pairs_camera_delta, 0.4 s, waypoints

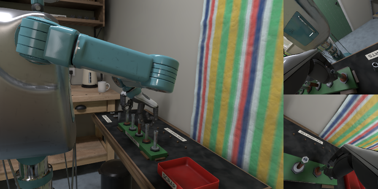R 24 122 891, -4 98 21, 100 3 3, 8, tips 15 31 124, 16 64 125, 6 44 74. L -74 75 1090, -5 98 21, 71 -11 70, 6, tips 15 -32 125, 15 -62 126, 6 -43 74. Base. Camera 422, 4 -98 -21

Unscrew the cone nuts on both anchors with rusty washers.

R: position x=+1 y=+0 z=+0 rotation rx=+0.4 ry=-9.8 rz=-2.1 grip=-6 thumb thumb_x=+0 thumb_y=+3 thumb_z=+0 index index_x=+0 index_y=-6 index_z=+0 middle middle_x=+0 middle_y=+0 middle_z=+0 | L: position x=+0 y=+0 z=+0 rotation rx=+0.4 ry=-9.9 rz=-2.2 grip=-6 thumb thumb_x=+1 thumb_y=-9 thumb_z=-3 index index_x=+1 index_y=+10 index_z=-3 middle middle_x=+0 middle_y=+0 middle_z=-2 | base forward=+0 left=+0 turn_left=+0.0
